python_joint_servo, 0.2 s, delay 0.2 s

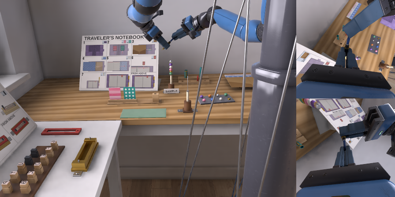R joints 8 -6 108 38 -50 16, 577 -184 264, 81 35 -46, 15 64 76, 6. L joints -21 41 44 41 -81 90, 591 -135 224, -15 -64 -75, -96 27 -4, 10. Torso joints 817. Base. Camera -484 621 495, 79 -47 -39, -53 -85 -5
right.servo_j([0.147, -0.100, 1.883, 0.658, -0.875, 0.279])
right.gripper.move(0.006)
left.servo_j([-0.364, 0.722, 0.771, 0.722, -1.418, 1.563])
left.gripper.move(0.010)
torso.move(0.817)
base.move(0.000, 0.000, 0.000)

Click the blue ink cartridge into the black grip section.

right.servo_j([0.124, -0.099, 1.858, 0.649, -0.843, 0.284])
right.gripper.move(0.000)
left.gripper.move(0.000)
